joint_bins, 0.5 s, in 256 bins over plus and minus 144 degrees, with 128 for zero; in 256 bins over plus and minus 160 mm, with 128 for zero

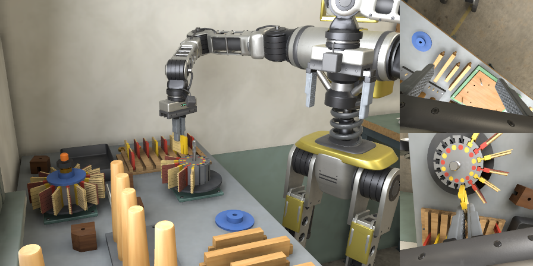R joints 79 81 -90 118 -96 81 -51, 351 -357 154, -1 0 -100, 100 -3 -1, 6. L joints 118 46 -95 114 -66 96 -112, 369 164 358, 0 0 -100, 0 100 0, 110. Torso joints 490. Base. Camera 1144 577 585, -65 -69 -32, -73 69 0

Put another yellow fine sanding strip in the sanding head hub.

127 128 128 128 127 126 128 0 128 128 128 128 128 128 128 255 128 128 128 128
